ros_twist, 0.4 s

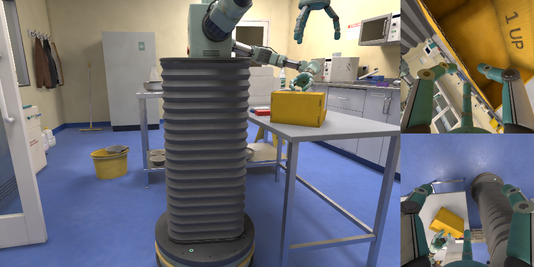R 335 -330 1178, 0 0 -100, -87 50 0, 138, tips 0 -77 146, 66 39 147, -67 39 147. L 491 32 968, -58 -67 -47, 30 36 -88, 44, tips 0 30 147, 26 -15 146, -26 -15 146. Base. Camera -108 -1169 1071, 7 97 -25, 100 -8 -1

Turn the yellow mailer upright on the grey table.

right_twist: {linear: {x: 0.000, y: 0.000, z: 0.000}, angular: {x: 0.00, y: 0.00, z: 0.00}}
right_gripper: {position: 0.138}
right_thumb: {thumb_x: 0.000, thumb_y: 0.000, thumb_z: 0.000}
right_index: {index_x: 0.000, index_y: 0.000, index_z: 0.000}
right_middle: {middle_x: 0.000, middle_y: 0.000, middle_z: 0.000}
left_twist: {linear: {x: -0.001, y: 0.000, z: 0.000}, angular: {x: 0.00, y: 0.00, z: 0.00}}
left_gripper: {position: 0.043}
left_thumb: {thumb_x: 0.000, thumb_y: -0.005, thumb_z: 0.000}
left_index: {index_x: -0.004, index_y: 0.003, index_z: 0.000}
left_middle: {middle_x: 0.004, middle_y: 0.003, middle_z: 0.000}
cmd_vel: {linear: {x: 0.000, y: 0.000}, angular: {z: 0.000}}
